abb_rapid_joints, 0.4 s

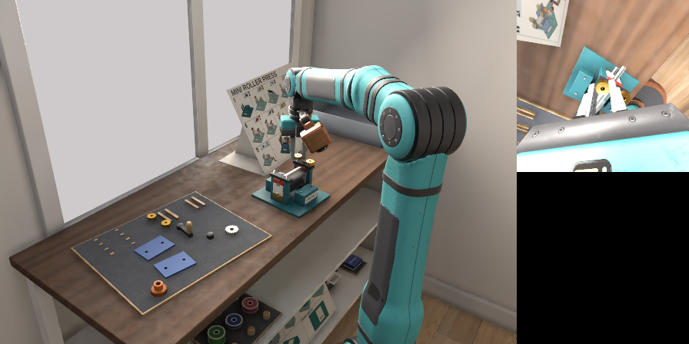R joints 50 -4 108 0 76 -167, 413 -422 117, 0 1 -100, -89 -45 0, 22. Camera 32 795 740, 34 -81 -47, -92 -39 2
MoveAbsJ [50.2,-3.8,108.3,0.2,75.6,-167.2], vmax, fine, tool0;
g_MoveTo 22.4;

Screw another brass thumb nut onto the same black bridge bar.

MoveAbsJ [50.3,-3.6,108.5,0.3,75.4,-144.3], vmax, fine, tool0;
g_MoveTo 0.0;
